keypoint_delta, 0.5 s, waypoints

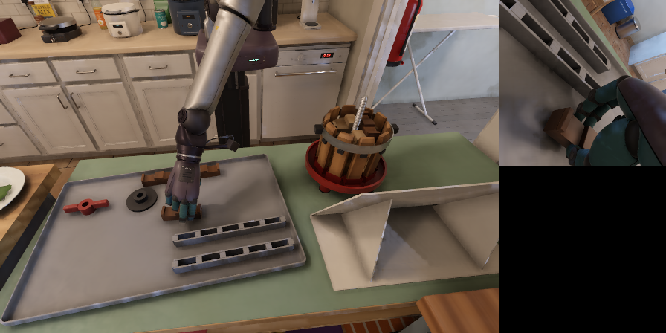R -174 526 396, -27 96 -2, 7 0 -100, 23, tips 15 28 124, 23 65 125, 6 65 125, -10 40 62, -21 40 56. Base. Camera 1415, -1 68 73, 100 2 0

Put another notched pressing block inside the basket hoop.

R499463501502499484500499514t502522493i498488496m500490496r500501494l500501496
